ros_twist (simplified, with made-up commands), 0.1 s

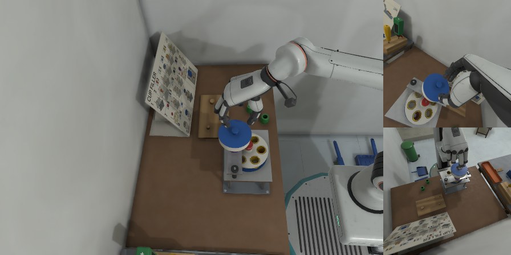R 566 -113 343, 2 5 -100, 100 1 2, 54, tips 21 29 177, 34 104 179, 9 104 178, -14 57 94, -30 56 84. Base. Camera 596 445 1173, 13 -53 -84, -99 -8 -10

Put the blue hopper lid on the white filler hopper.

twist: {linear: {x: -0.113, y: -0.157, z: 0.089}, angular: {x: 0.00, y: 0.00, z: 0.00}}
gripper: {position: 0.070}
thumb: {thumb_x: 0.000, thumb_y: 0.000, thumb_z: 0.000}
index: {index_x: 0.000, index_y: 0.000, index_z: 0.000}
middle: {middle_x: 0.000, middle_y: 0.000, middle_z: 0.000}
ring: {ring_x: 0.000, ring_y: 0.000, ring_z: 0.000}
little: {little_x: 0.000, little_y: 0.000, little_z: 0.000}
cmd_vel: {linear: {x: 0.000, y: 0.000}, angular: {z: 0.00}}
